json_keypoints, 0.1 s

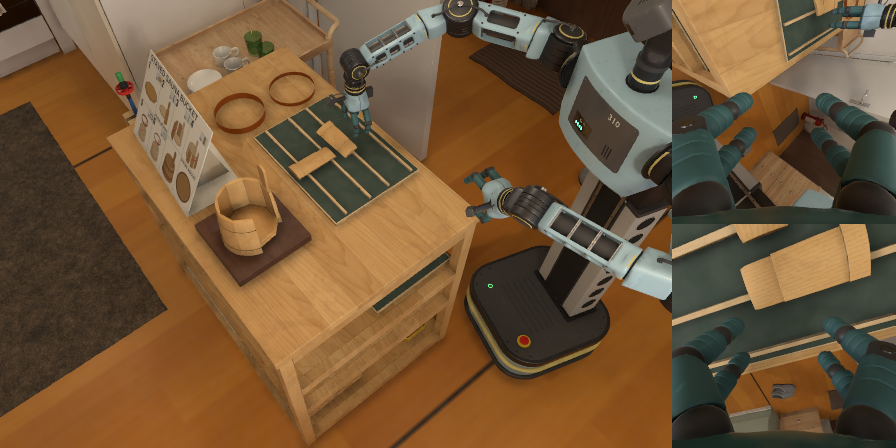R 542 -473 99, 0 -2 -100, 0 -100 2, 68, tips 19 -42 131, 19 42 131, -19 42 131, -19 -42 131. L 422 14 274, 0 -74 -67, 1 -67 74, 54, tips 19 35 131, 19 -35 131, -19 -35 131, -19 35 131. Base. Camera 970 669 1328, -16 -54 -82, -94 35 -5
{"right": {"points": [542.5, -471.0, 219.1, 542.0, -428.9, 98.5, 542.0, -516.9, 99.8], "thumb": [18.7, -41.9, 130.7], "index": [18.6, 42.4, 130.9], "middle": [-18.6, 41.6, 130.9], "ring": [-18.6, -41.7, 131.0]}, "left": {"points": [422.2, 102.8, 354.3, 422.6, -10.9, 301.2, 422.2, 38.6, 246.4], "thumb": [18.7, 35.2, 130.9], "index": [18.6, -34.9, 131.0], "middle": [-18.6, -35.1, 131.0], "ring": [-18.6, 34.9, 131.1]}, "base": [0.0, 0.0, 0.000]}

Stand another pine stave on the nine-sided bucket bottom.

{"right": {"points": [542.1, -472.5, 218.9, 541.5, -430.1, 98.2, 541.6, -518.6, 99.6], "thumb": [18.7, -42.4, 130.7], "index": [18.6, 42.5, 130.9], "middle": [-18.6, 42.6, 130.9], "ring": [-18.6, -41.9, 131.0]}, "left": {"points": [421.5, 101.1, 354.7, 422.0, -12.8, 301.6, 421.5, 37.3, 246.5], "index": [18.6, -35.1, 131.0], "ring": [-18.6, 35.4, 130.8]}, "base": [11.6, -48.9, 0.099]}
